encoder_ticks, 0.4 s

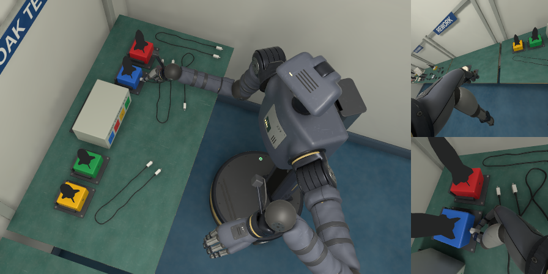R joints 2 14 25 99 -7 -74 125, 489 -526 47, 78 -6 -62, -45 -73 -51, 0, tips 17 36 123, 16 56 124, 7 45 62, -10 43 56, -22 42 51. L joints 144 74 -96 117 99 -98 44, 401 326 533, 0 0 -100, -100 0 0, 96, tips 15 12 123, 21 -106 124, 4 -106 125, -13 -107 122, -28 -104 102. Torso joints 763. Base. Camera 566 474 1635, -16 -37 -91, -96 27 5
2069,2202,2328,3173,1967,1202,3470,0,17,36,123,16,56,124,7,45,62,-10,43,56,-22,42,51,3689,2892,961,3383,3177,938,2544,96,15,12,123,21,-106,124,4,-106,125,-13,-107,122,-28,-104,102,763,0,0,2048

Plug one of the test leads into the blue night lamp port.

2072,2206,2359,3161,2040,1217,3461,0,19,65,110,22,28,110,6,45,63,-10,44,55,-21,42,51,3688,2890,960,3382,3176,939,2544,96,15,12,123,21,-106,124,4,-106,125,-13,-107,122,-28,-104,102,762,0,0,2048
